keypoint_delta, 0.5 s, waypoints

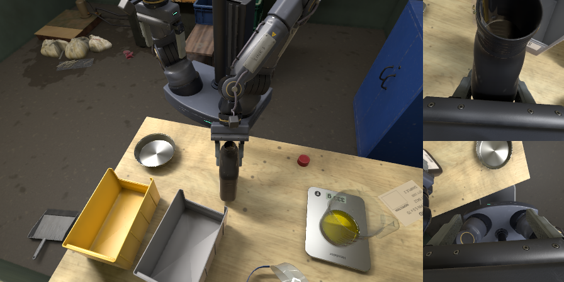R -148 385 639, 0 100 0, -84 0 54, 110. L 29 641 410, -4 80 -59, -100 -1 5, 56. Camera 770, -3 79 61, 100 4 0

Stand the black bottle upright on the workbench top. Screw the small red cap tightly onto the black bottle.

R500500501501500499501500499 L501512501504500500493501500
